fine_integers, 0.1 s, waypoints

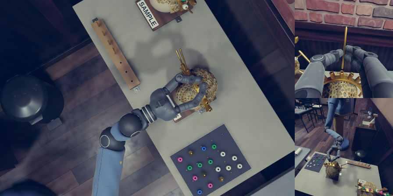R 731 -916 313, 49 -87 3, -87 -49 3, 1, tips 0 -12 177, 15 12 178, -15 11 178. Base. Camera 575 -757 1520, 9 1 -100, -2 -100 -1
73113,-91575,31321,15524,-8758,15833,137,0,-1244,17706,1517,1189,17822,-1517,1097,17823,0,0,0

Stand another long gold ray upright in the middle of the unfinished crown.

73167,-91652,30533,15516,-8719,15839,0,0,-379,17332,1517,556,17571,-1517,456,17620,-19,-10,6
